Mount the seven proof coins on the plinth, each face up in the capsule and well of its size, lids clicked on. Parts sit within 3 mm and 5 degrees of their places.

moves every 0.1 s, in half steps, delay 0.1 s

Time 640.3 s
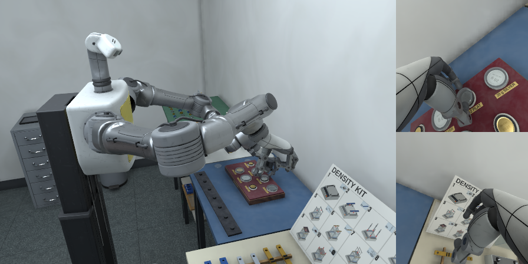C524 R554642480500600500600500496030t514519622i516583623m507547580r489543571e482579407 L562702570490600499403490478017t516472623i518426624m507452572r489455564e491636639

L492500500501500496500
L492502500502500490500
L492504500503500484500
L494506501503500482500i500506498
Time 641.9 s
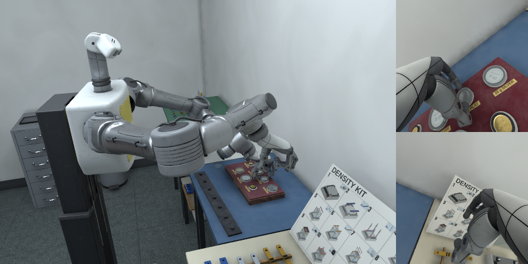C524 R554641480500600500600500496030t514519622i516583623m507547580r489543571e482579407 L561704570503600502402503479018t516473622i517426623m507452569r489454561e489640640

L496528501t501490499
L496528501t501490499
L496528501
L496520501t501493500i501507500
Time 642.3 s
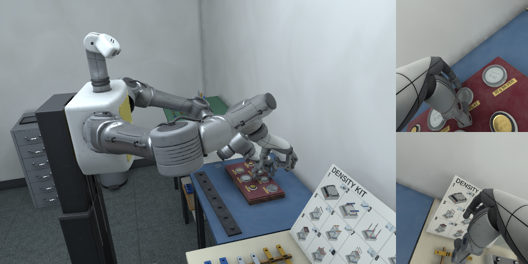C524 R554641480500600500600500496030t514519622i516583623m507547580r489543571e483579407 L561705570504600502402504478019t516473621i518426622m507451568r489454560e488641639

L496512501i501506500m500501502r500500502
L495504503
L495496503m500501503r500501503
L496492501e504490501
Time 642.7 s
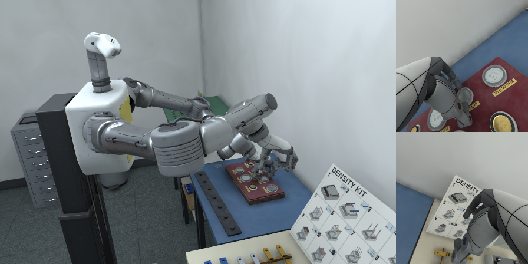C524 R554642480500600500600500496030t514519622i516583623m507547580r489543571e483579407 L561705570503600502402503478018t516473622i518426623m507452569r489454562e488641640

L496490501m500500502
L498490502i501507498
Lt501493498i501508497m500500499r500500499
Lt501495499i501506498
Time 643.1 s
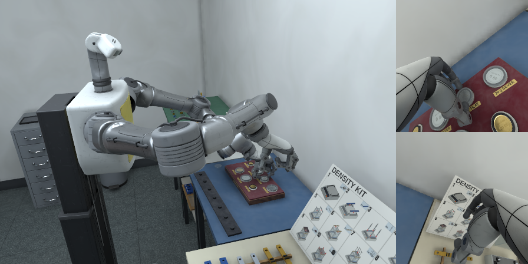C524 R554642480500600500600500496030t514519622i516583623m507547580r489543571e482579407 L561704570502600502402503478017t516472622i518426624m507452572r489455564e489639640

Lt500496499m500500499
Lm500500501
Lr500500501
hold
